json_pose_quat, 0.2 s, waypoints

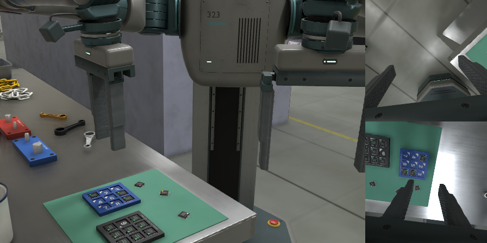R 636 -243 101, -2 2 -100, -77 -63 0, 50. L 744 80 117, 0 0 -100, 0 -100 0, 128. Camera 1302 -79 377, -94 -5 -34, -6 100 0
{"right": {"position": [0.636, -0.243, 0.101], "rotation": [0.006, -0.903, 0.429, 0.014], "gripper": 0.050}, "left": {"position": [0.744, 0.080, 0.117], "rotation": [0.001, -1.000, 0.000, 0.001], "gripper": 0.128}}

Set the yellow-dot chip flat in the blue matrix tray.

{"right": {"position": [0.641, -0.212, 0.094], "rotation": [0.011, -0.854, 0.521, 0.016]}}
